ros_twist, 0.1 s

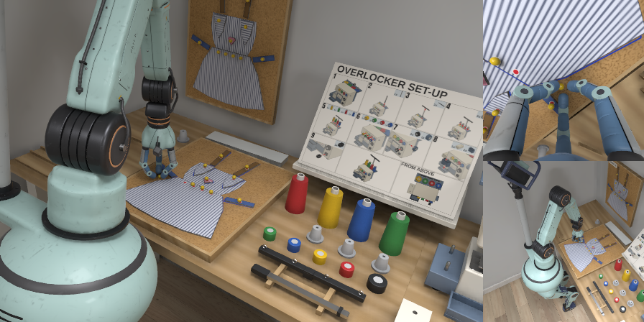R 292 105 19, -1 0 -100, -13 99 0, 16, tips 0 -16 147, 13 8 147, -14 8 147. Base. Camera -525 -574 668, 78 40 -49, 50 -86 9

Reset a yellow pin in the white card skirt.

twist: {linear: {x: 0.001, y: 0.020, z: 0.000}, angular: {x: 0.00, y: 0.00, z: 0.00}}
gripper: {position: 0.015}
thumb: {thumb_x: 0.000, thumb_y: 0.000, thumb_z: 0.000}
index: {index_x: 0.000, index_y: 0.000, index_z: 0.000}
middle: {middle_x: 0.000, middle_y: 0.000, middle_z: 0.000}
cmd_vel: {linear: {x: 0.000, y: 0.000}, angular: {z: 0.00}}
